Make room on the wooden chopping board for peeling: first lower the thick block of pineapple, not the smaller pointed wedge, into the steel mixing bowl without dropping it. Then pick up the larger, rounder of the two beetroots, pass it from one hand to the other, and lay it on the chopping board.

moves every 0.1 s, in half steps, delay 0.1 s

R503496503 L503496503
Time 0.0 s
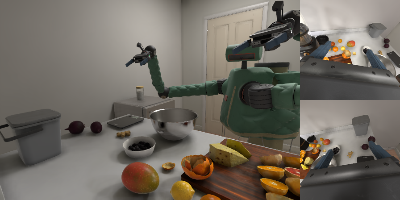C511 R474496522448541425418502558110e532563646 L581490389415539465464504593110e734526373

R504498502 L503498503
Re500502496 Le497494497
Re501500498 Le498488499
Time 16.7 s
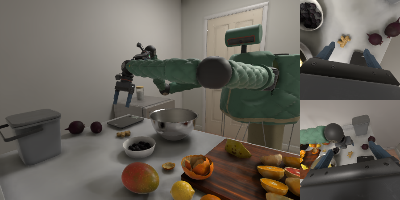C511 R474496522448542425418502558110e537555651 L454552476473594477422493562089e559506397

L392510531488522512500
L390510534489524511500
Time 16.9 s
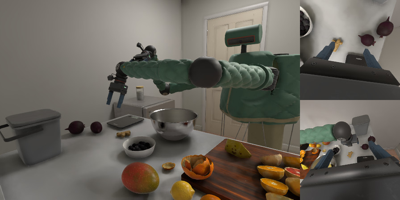C511 R474496522448542425418502558110e537555651 L443553479468592475427493568089e554506404

L390512536489524511500
L391514537489524511500
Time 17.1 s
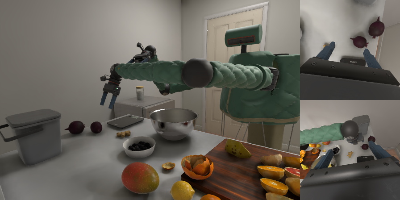C511 R474496522448542425418502558110e537555651 L431554483464590475433494574089e549506411

L393514538489524511500e447516595
L395518534489524511500
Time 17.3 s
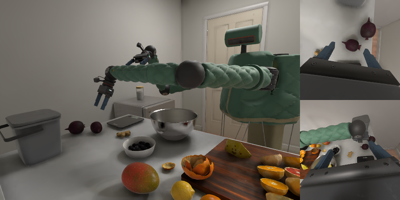C511 R474496522448542425418502558110e537555651 L420556486459588475440495580089e544508419

L394526531488526512500
L408544522488526512500
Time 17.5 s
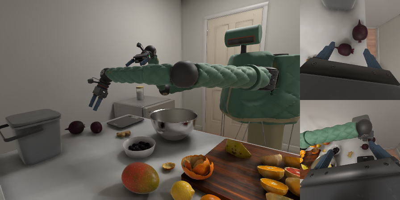C511 R474496522448542425418502558110e537555651 L409558489454585475447496585089e540508427

L428558511489524511500
L453558498492518510500
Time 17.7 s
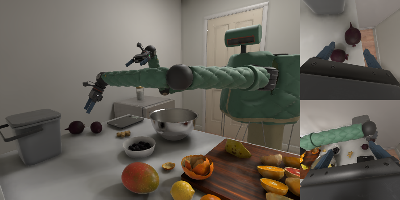C511 R474496522448541425418502558110e537555651 L400563491449583476455498589089e536511434

L472548495494514508500
L490526494e487528525
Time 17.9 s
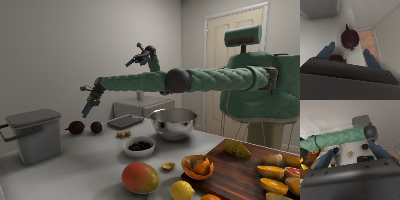C511 R474496522448542425418502558110e537555651 L395569491446581477460499592089e535515437

L499510497e489516526
hold
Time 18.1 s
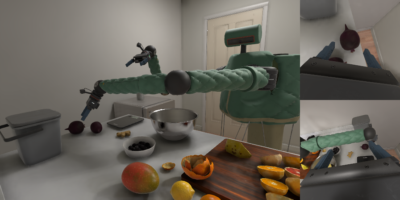C511 R474496522448542425418502558110e537555651 L394571491444580478462499593089e534517437

hold
L493512497498500499521
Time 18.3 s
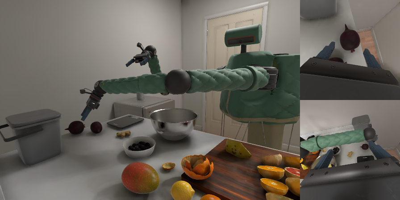C511 R474496522448541425418502558110e537555651 L394571491444580478462499593089e534516437

L480530492
L470548488
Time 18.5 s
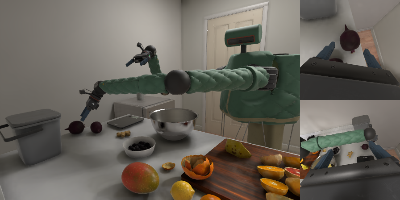C511 R474496522448541425418502558110e537555651 L393573490444580477462500593089e534517438

L465552485500502500500
L468554484
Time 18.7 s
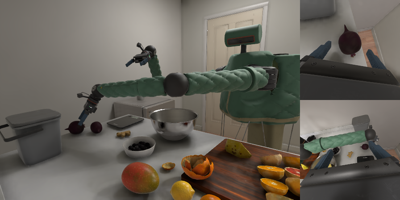C511 R474496522448542425418502558110e537555651 L389579489445580477462500593110e533520441

L470542488
R504496502 L480532492
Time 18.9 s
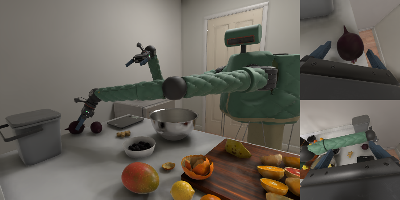C511 R474496522448542425418502558110e537555651 L386583487445580478463500593110e532524445

L483524493
L491514496
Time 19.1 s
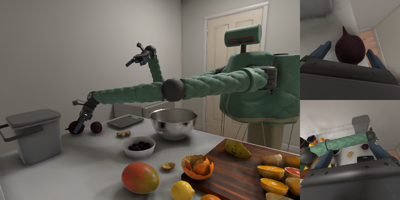C511 R474496522448541425418502558110e537555651 L383588486445580478463500593110e531527448

hold
hold
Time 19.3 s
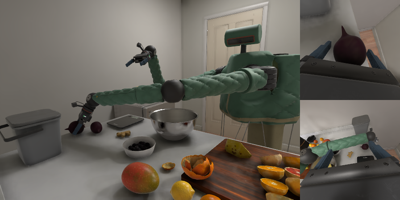C511 R474496522448541425418502558110e537555651 L382590486445580478463500593110e530528450

hold
L504494500500500500494
hold
